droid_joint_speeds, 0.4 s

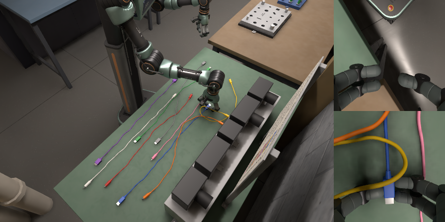R joints 18 0 74 2 -94 -157, 509 -224 -1, -4 4 -100, -92 39 5, 11, tips 0 -15 128, 12 14 130, -12 13 130. L joints -13 15 125 16 -111 -41, 332 280 89, 0 0 -100, -64 77 0, 23, tips 0 21 129, 12 -19 130, -12 -19 130. Torso joints 798. Base. Camera 541 -941 954, -20 53 -82, 94 33 -2

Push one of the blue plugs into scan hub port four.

[0.00, 0.00, 0.00, 0.00, 0.00, 0.00, 1.00, 0.000, 0.009, -0.003, 0.000, -0.010, -0.002, 0.000, -0.008, -0.003, 0.00, 0.00, 0.00, 0.00, 0.00, 0.00, 0.81, 0.000, 0.000, 0.000, 0.000, 0.000, 0.000, 0.000, 0.000, 0.000, 0.000, 0.000, 0.000, 0.000]
